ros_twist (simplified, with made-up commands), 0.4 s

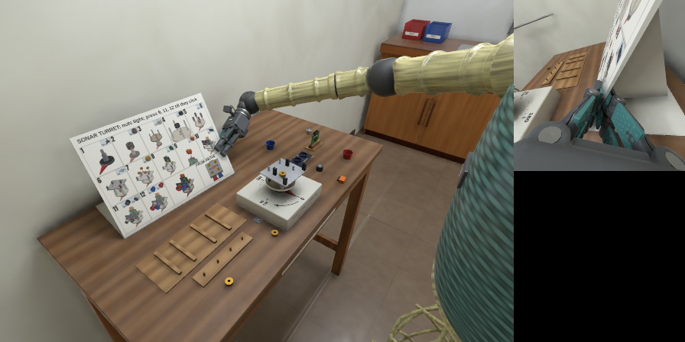R 860 -217 90, -11 91 -40, 86 -12 -49, 3. Base. Camera 238 427 648, 47 -65 -59, -81 -58 0

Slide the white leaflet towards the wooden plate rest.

twist: {linear: {x: -0.008, y: -0.003, z: 0.001}, angular: {x: -0.01, y: 0.01, z: 0.12}}
gripper: {position: 0.000}
cmd_vel: {linear: {x: 0.000, y: 0.000}, angular: {z: 0.000}}
